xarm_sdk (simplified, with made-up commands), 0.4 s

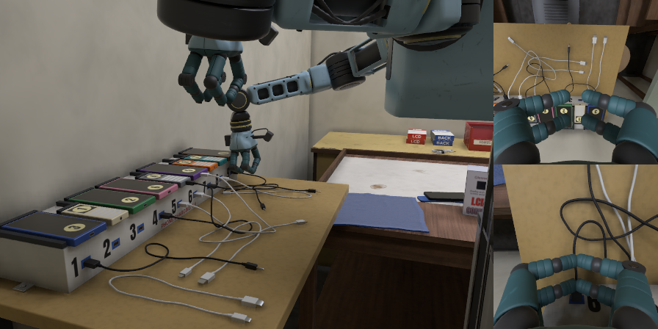R 504 -304 875, -12 -3 -99, 0 100 -3, 0, tips 19 -3 109, 19 6 109, -19 6 108, -19 -5 108. L 363 195 1127, 8 0 -100, -2 100 0, 12, tips 19 14 109, 19 -14 109, -19 -14 109, -19 15 109. Base. Camera 79 779 1199, 36 -90 -24, -93 -37 -1
right.set_servo_cartesian([504.4, -303.8, 875.0, -178.2, -6.7, 179.7])
right.set_gripper_position(0)
right.move_thumb(18.6, -3.0, 108.6)
right.move_index(18.6, 6.1, 109.4)
right.move_middle(-18.6, 5.9, 108.1)
right.move_ring(-18.6, -5.2, 108.0)
left.set_servo_cartesian([363.0, 195.0, 1127.4, -179.8, 4.4, -179.1])
left.set_gripper_position(94)
left.move_thumb(18.6, 14.3, 109.3)
left.move_index(18.6, -14.2, 108.6)
left.move_middle(-18.6, -14.4, 109.0)
left.move_ring(-18.6, 14.7, 109.0)
base.move(0.0, 0.0, 0.0)

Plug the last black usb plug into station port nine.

right.set_servo_cartesian([504.6, -304.5, 874.8, -178.4, -6.6, 179.6])
right.set_gripper_position(183)
right.move_thumb(18.6, -21.2, 109.1)
right.move_index(18.6, 22.0, 109.2)
right.move_middle(-18.6, 23.1, 109.2)
right.move_ring(-18.6, -22.9, 109.0)
left.set_servo_cartesian([361.3, 190.3, 1077.0, -179.6, 2.6, -156.4])
left.set_gripper_position(97)
left.move_thumb(18.6, 14.3, 109.4)
left.move_index(18.6, -14.5, 108.8)
left.move_middle(-18.6, -15.1, 108.5)
left.move_ring(-18.6, 14.6, 109.1)
base.move(0.2, 0.0, 0.0)
